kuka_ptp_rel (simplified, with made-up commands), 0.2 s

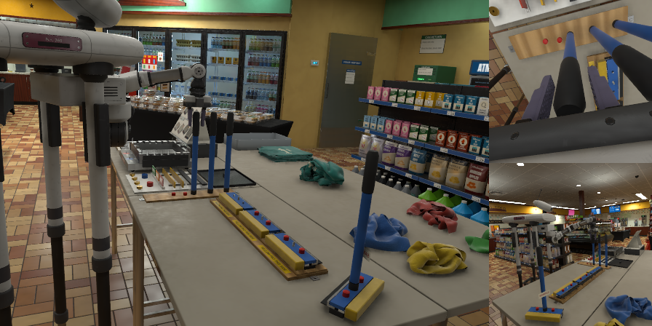R joints -65 108 75 98 70 102 -103, 713 111 333, 0 0 -100, 91 -41 0, 46. Torso joints 675. Base. Camera -419 -1160 583, 73 64 -24, 66 -74 6

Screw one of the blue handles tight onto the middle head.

PTP_REL {A1 0.01, A2 0.03, A3 0.02, A4 -0.03, A5 -0.03, A6 -0.02, A7 -0.24}
GRIP(5.5)
